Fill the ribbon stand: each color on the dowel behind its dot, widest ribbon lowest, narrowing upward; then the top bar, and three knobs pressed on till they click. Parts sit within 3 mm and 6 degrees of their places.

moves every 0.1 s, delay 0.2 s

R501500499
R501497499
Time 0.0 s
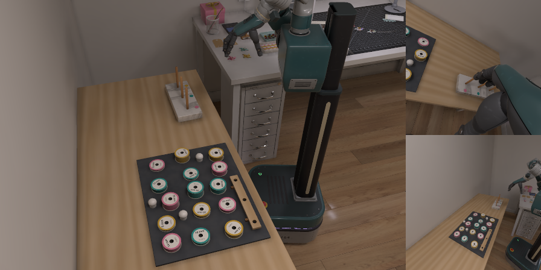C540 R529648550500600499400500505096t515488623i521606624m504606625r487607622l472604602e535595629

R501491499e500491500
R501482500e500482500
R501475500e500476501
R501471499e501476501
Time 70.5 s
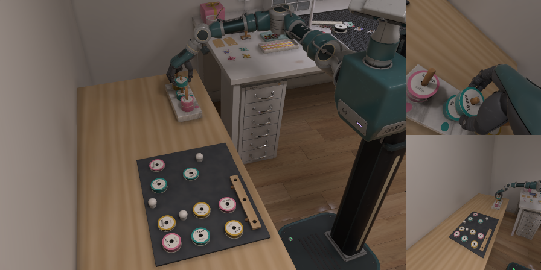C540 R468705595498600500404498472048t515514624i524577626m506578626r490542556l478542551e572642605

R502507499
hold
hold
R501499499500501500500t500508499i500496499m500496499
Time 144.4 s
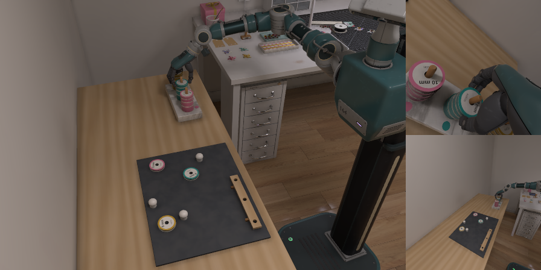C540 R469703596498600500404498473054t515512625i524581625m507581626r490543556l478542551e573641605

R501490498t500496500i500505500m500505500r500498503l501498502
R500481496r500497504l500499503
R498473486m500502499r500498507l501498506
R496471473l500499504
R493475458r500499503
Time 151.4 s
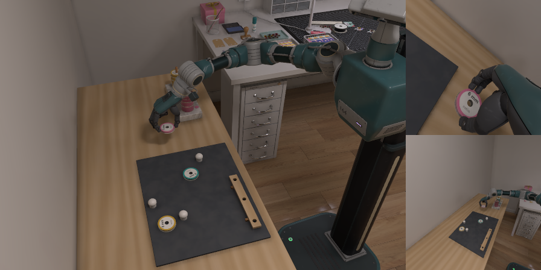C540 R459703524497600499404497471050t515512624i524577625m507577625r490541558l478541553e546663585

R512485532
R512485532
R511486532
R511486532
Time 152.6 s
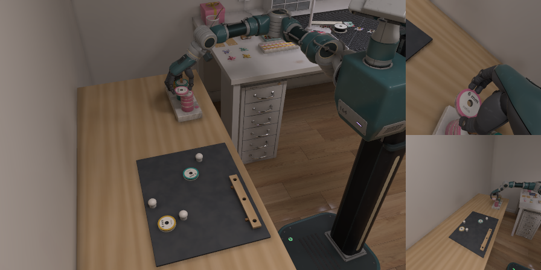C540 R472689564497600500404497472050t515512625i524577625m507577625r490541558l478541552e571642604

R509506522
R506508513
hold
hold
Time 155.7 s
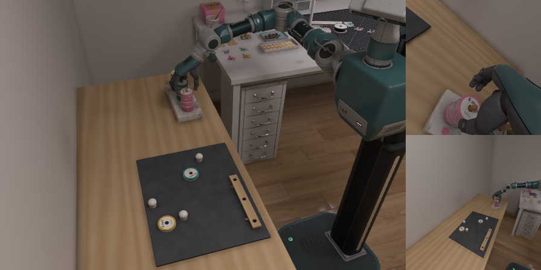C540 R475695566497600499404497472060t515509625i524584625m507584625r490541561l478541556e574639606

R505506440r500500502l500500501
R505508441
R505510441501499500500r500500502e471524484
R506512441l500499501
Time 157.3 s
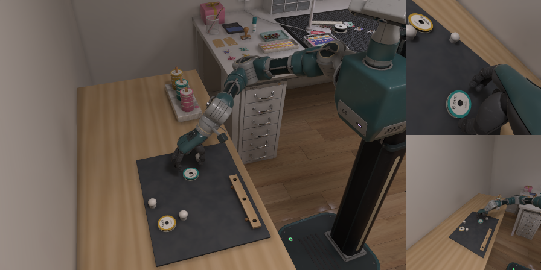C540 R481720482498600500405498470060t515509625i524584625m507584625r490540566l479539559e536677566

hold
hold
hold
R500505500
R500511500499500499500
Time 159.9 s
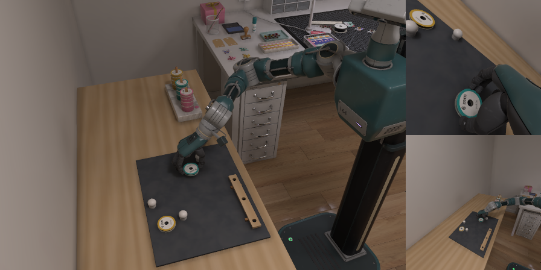C540 R480720485498600499405498470050t515512624i523577626m507578625r491540561l479540555e538677569

R498481531r499501498l500501498
R498483532
R498484533e513480524
R498485533
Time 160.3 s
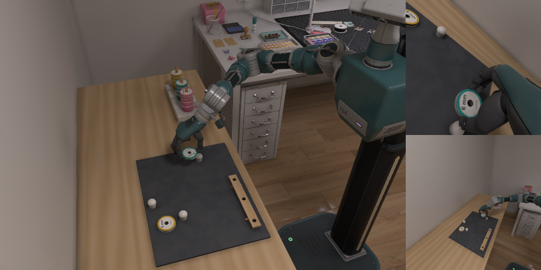C540 R479712497498600499405498470050t515512624i523577626m507578625r490541559l479540553e542670578

R497485534
R497487533
R497487534
R497488534
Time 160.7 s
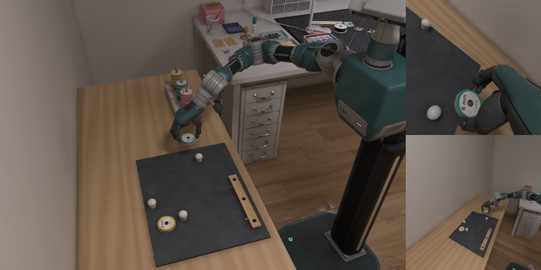C540 R477706513498600499405498470050t515512624i523577626m507578625r490541559l478540553e548663587

R498488534500501500500
R498488534t499507499i500497499r500501499
R498489534
R497489535
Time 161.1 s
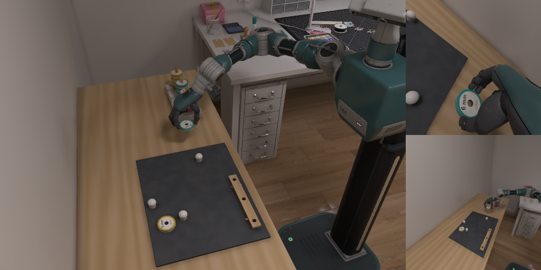C540 R476701525498600499404498471050t515512624i523577625m507578625r490541559l478540553e555656595

R497489535
R497489535
R498490534
R498491534
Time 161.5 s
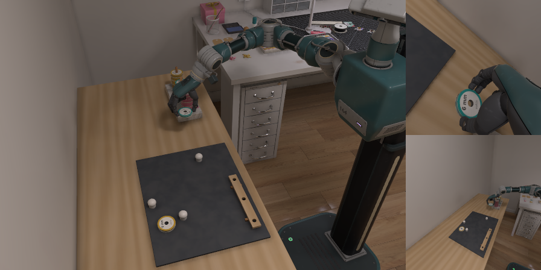C540 R474697539498600499404498471050t514512624i524577625m507578625r490542558l479540553e562650600

R497491534
R497491535
R497491535
R498491535501501500500
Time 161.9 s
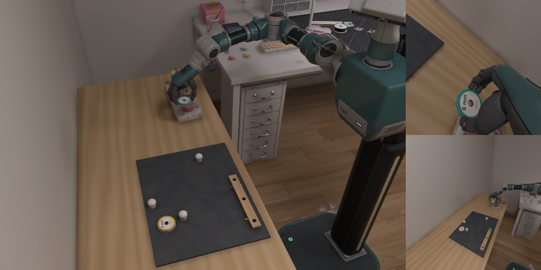C540 R473694553498600499404497471050t514512624i524577625m507578625r490542558l479540553e568645603

R498492535
R498492534t501507500
R497493535500500500500
R497493535
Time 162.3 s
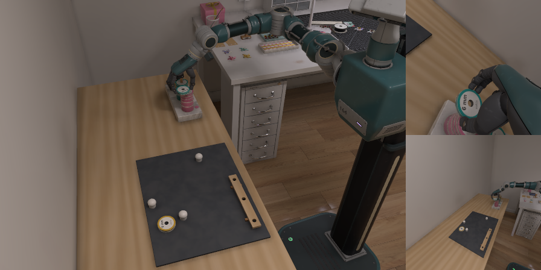C540 R471691568498600500404498472050t514512624i524577625m507578625r490542558l479540553e572641605

R497494535
R498495535
R498497535
R498499536
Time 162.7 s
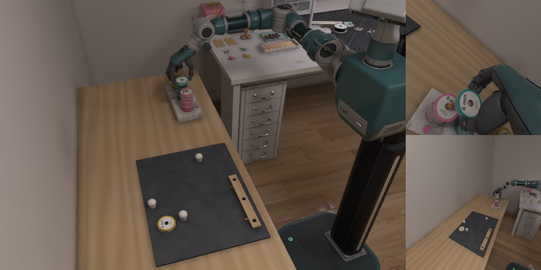C540 R470688582497600499404497472050t515512624i524577625m507578625r490542558l479540553e574639606

R498503530
R499507520
R500508510
hold
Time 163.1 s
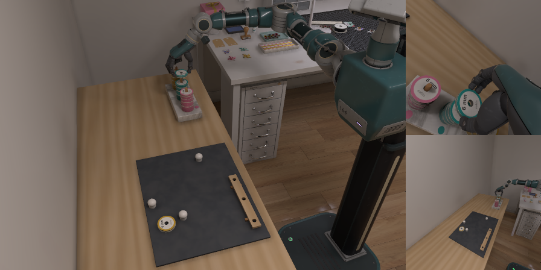C540 R469690594497600499404497472050t515512624i524577625m507578625r490542558l479540553e574639606

R501501500
hold
hold
hold
R502499499
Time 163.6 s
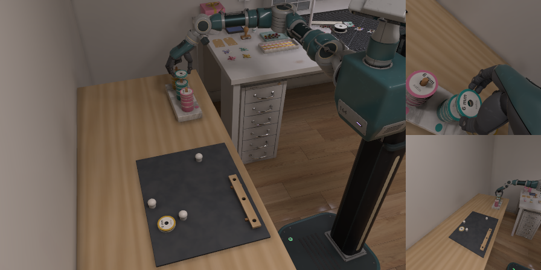C540 R468691596497600500404497472050t515512624i524577625m507578625r490542558l479540553e574640605

hold
R502499499
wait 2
R501501498
R501503497
R501506497
R501508499
R501513499
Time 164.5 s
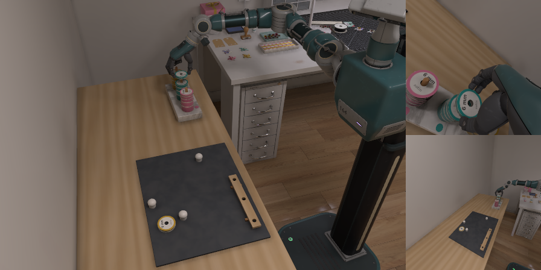C540 R468692595497600500404497472050t515512624i524577625m507578625r490542558l479540553e574640605

R501517499
R501515499
R502510499
hold
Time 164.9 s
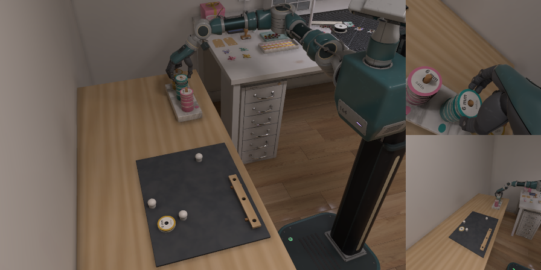C540 R468698595497600500404497472050t515512624i524577625m507578625r490542558l479540553e573641605

hold
R501500499
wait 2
Rt501504500i500498500m500498500
Rt501500500i500500501m500500501
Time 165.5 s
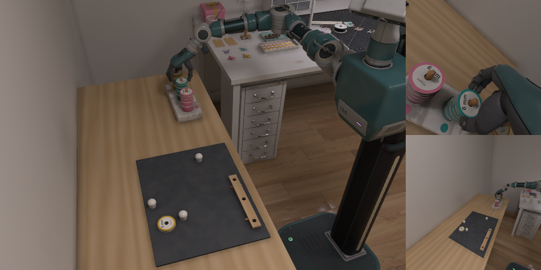C540 R468700595497600500404497472052t515511624i524578626m507579626r490542558l479540553e573641605

Rt500499500i500501500m500501500
Rt500498500i500502500m500502500
Rt500498500i500503499m500502499
R501497499t500497500i500503500m500503500
R501489497t500498500i500504500m500504500r500500502l500500502
R501481493t500499500r500500503l501498503
R501477477t500501500r500500504l501498503
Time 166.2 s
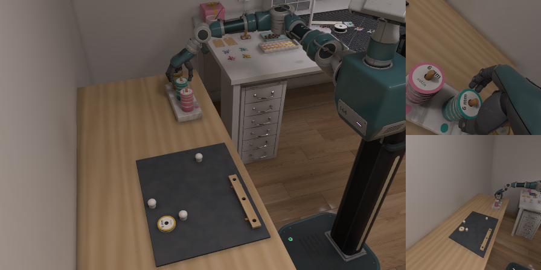C540 R468698595497600500404497472059t515508624i524582625m507583625r490542559l478540554e573641605

R500480461500501500500i500501500r500500503l501498503
R499484446500502500500l500500502
R499488440500503500500r500500502l500500502
R499492438500503500500r500500502
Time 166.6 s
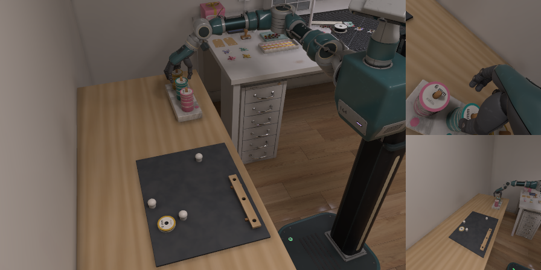C540 R468691582497600500404497474059t515509624i524583625m507584625r490541563l479538557e572641605

R499494438500503500500l500500501
R499496438500504500500r500500502l500501501
R499497438500504501500r500499501e473517485
R500499438499504501500r500499501
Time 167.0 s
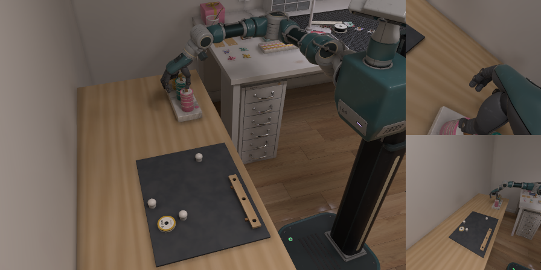C540 R467689557498600500403498478059t515509624i524584625m507584625r490541565l479538559e564648601

R500500437499504500500r500499501l500500501
R500502437500504500500
R499502437500504500500
R499503438500505500500
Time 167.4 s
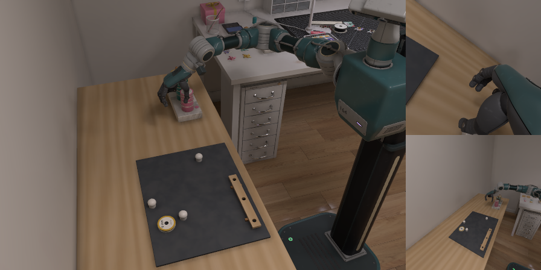C540 R466689532498600499401497483059t515509624i524584625m507584625r490540566l478539560e551656592

R500504438500505500500
R500505438500505500500e468514458
R500506438500504500500
R499506438500504501500
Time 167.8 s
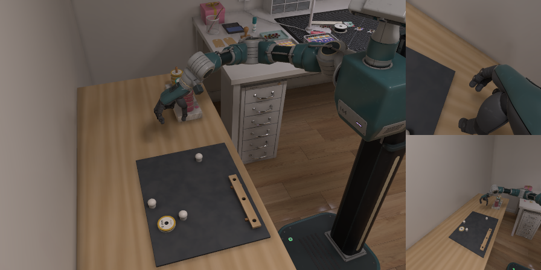C540 R465691507498600499401498490059t515509624i524584625m507584625r490540566l478539560e538663576

R499507439500504501500
R500509439500505500500
R500510439500505500500
R500512439500504500500e485505445
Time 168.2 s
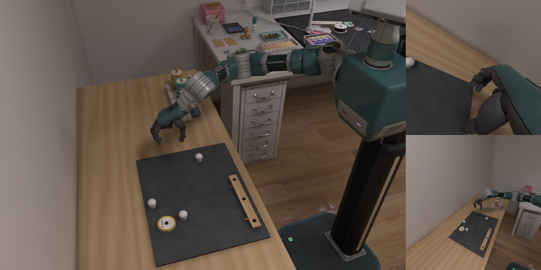C540 R464695483498600499400498496059t515509624i524584625m507584625r490540566l478539560e527668555

R500513439500504501500e489503445
R500515440500504501500
R500517440500503500500
R500521442500503500500
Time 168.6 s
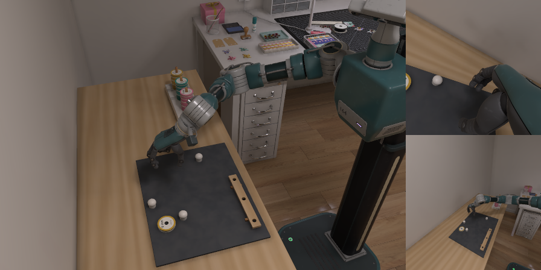C540 R464700458498600500400498502059t515509624i524584625m507584625r490540566l478539560e523669533

R500525444500503501500
R500532449500503501500
R500536457
R500535472499501500500
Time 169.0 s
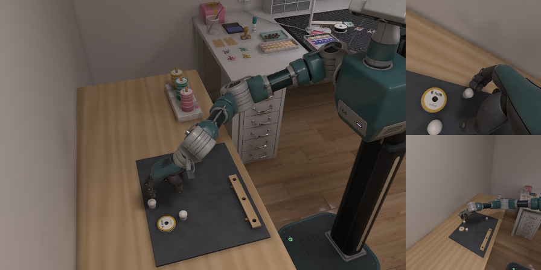C540 R463710436498600500400498506059t515509624i524584625m507584625r490540566l478539560e525672509

R501529487e507506484
R501517497
hold
hold
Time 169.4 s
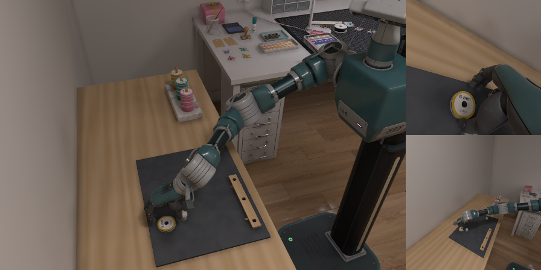C540 R463722428498600500400498507059t515509624i524584625m507584625r490540566l478539560e528674501

hold
hold
hold
R501499501
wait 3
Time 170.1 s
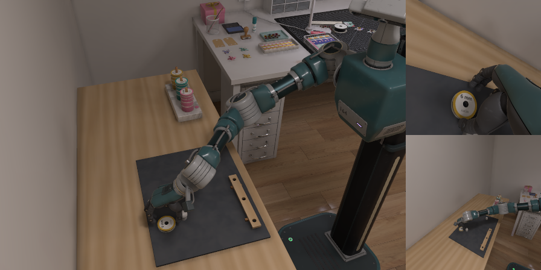C540 R462722429498600499400498507059t515509624i524584625m507584625r490540566l478539560e528674501

R501505498
R501511498501501501500
R502513498
R502510499
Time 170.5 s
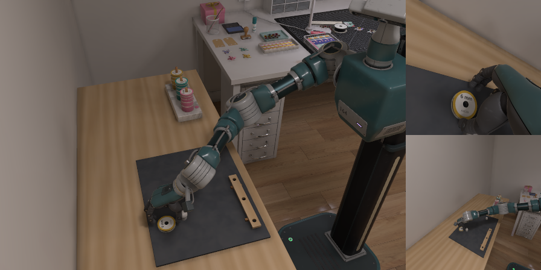C540 R462724428498600500400498507059t515509624i524584625m507584625r490540566l478539560e529675500

R501505500
hold
hold
R501501500
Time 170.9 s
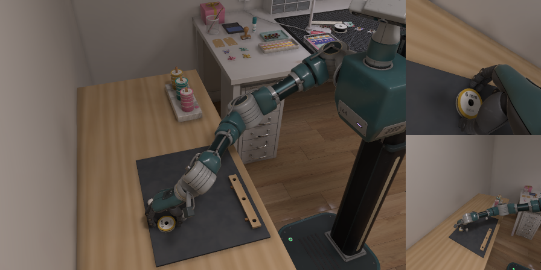C540 R462726428497600500400497508059t515509624i524584625m507584625r490540566l478539560e529676499

hold
Rt500505500i500495500m500495500
hold
Ri500495500m500495500
Rt500505500i500495500m500495500
Ri500495500m500495500
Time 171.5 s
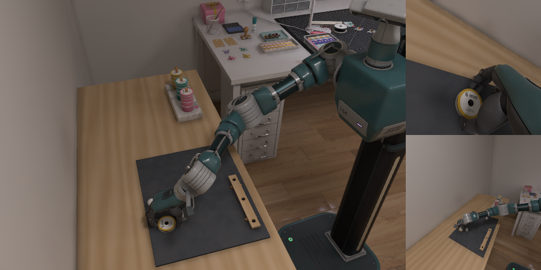C540 R462726428498600500400498508053t515511624i524579625m507579625r490540566l478539560e529676499

Rt501500500i500495500m500499500
Rt501503500i499500500m500499499
Rt501508500i499499500m500497499r500500498l501500498
R502495500r500500497
R502486501i500498500l501500497
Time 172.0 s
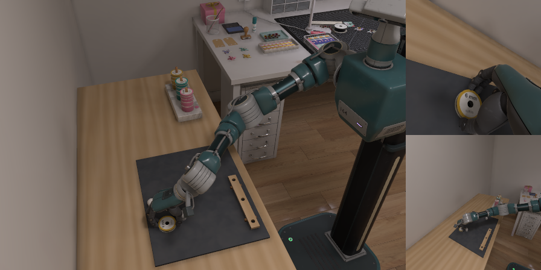C540 R462726428498600500400498508051t515510624i524576625m507577625r490540566l478539560e529676499

R501475505i500497499m500496499r500500497l501500497
R501469511500499500500t500507499r500500497
R501467518r500500497l500500498
R501470523500499500500
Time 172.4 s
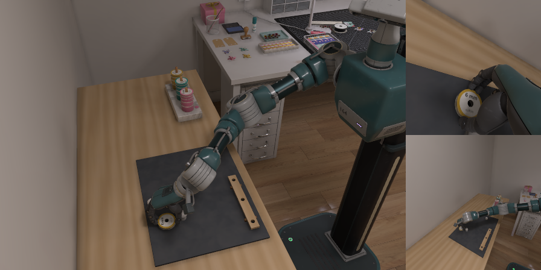C540 R462720429497600500400497508050t515512625i524576625m507577625r490540562l479539556e527674503

R501474527500499500500i500497500r500501498l500501498
R501478529e493494531
R501479531500499500500e493493532
R501481532500498500500t499507500r499501499l500501499e495494532
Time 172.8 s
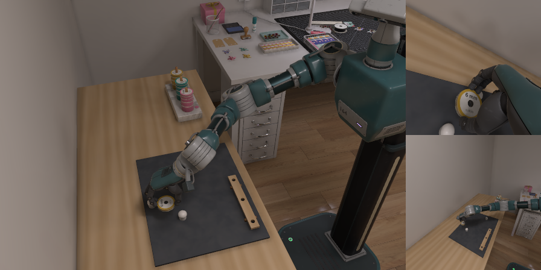C540 R462709439497600500400497506050t515512624i524576625m507577625r490540560l479540554e524671514

R501483534e497496533
R501485534501498500500
R501487535501498500500
R501487535500498500500
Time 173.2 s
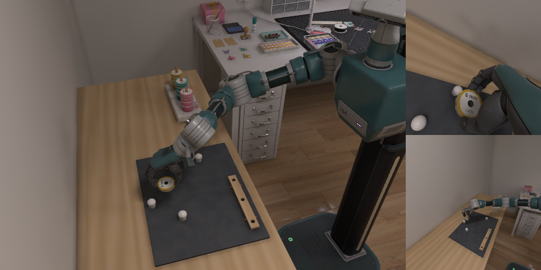C540 R463702452497600499400497504050t514512624i524576625m507577625r490541559l478541553e522670528

R501489535500498500500
R501489535500498500500
R501490535500498500500
R501491536500498500500
